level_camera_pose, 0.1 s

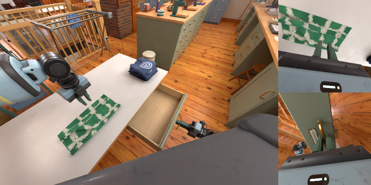R 255 614 259, -82 16 55, 13 99 -9, 10. L -260 396 277, 7 100 1, 50 -5 87, 18. Base. Head -15 50. Camera 1315, 0 77 64, 100 0 0
R564653315418516555513599491010 L435599319507600501550495587018 B500500500 E500500

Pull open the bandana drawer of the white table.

R566654314418517555513599490000
